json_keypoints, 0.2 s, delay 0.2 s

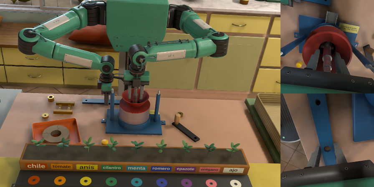R 416 -142 793, 1 0 -100, 100 0 1, 35. L 570 -5 934, -1 0 -100, 0 100 0, 40. Base. Camera 1823 -74 1791, -83 6 -56, 3 100 6
{"right": {"points": [414.7, -141.5, 912.8, 388.5, -141.7, 792.5, 443.5, -141.5, 793.1]}, "left": {"points": [570.6, -5.5, 1054.1, 569.8, 25.0, 934.2, 569.6, -35.1, 934.0]}, "base": [0.0, 0.0, 0.000]}

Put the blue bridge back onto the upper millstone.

{"right": {"points": [414.7, -141.8, 918.0, 406.0, -142.0, 797.9, 426.0, -141.9, 798.1]}, "left": {"points": [570.7, -5.9, 1060.1, 570.0, 24.7, 940.2, 569.7, -35.4, 939.9]}}
